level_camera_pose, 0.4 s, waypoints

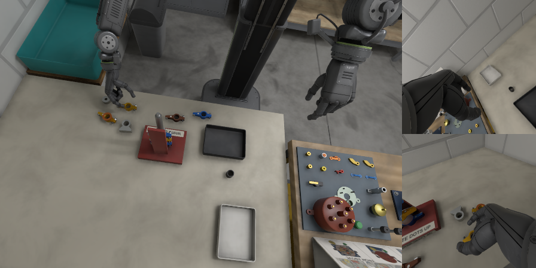R -202 680 415, 65 70 -31, -71 39 -59, 26, tips 13 12 104, 13 66 105, 5 36 62, -8 34 56, -18 33 50. L 297 388 247, 0 100 0, 11 0 99, 26, tips 12 -13 105, 13 -65 105, 5 -37 62, -9 -34 56, -18 -33 50. Base. Camera 748, 10 91 39, 99 -11 0
R450670354565570469429539441026t500500500i500500500m500500500r500500500l500500500 L574597312500600500511500599026t500500500i500500500m500500500r500500500l500500500 B500500500

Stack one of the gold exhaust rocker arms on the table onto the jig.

R442675361535586463427500432026t500499500i500501500r500500499 Lm500500499r500500499
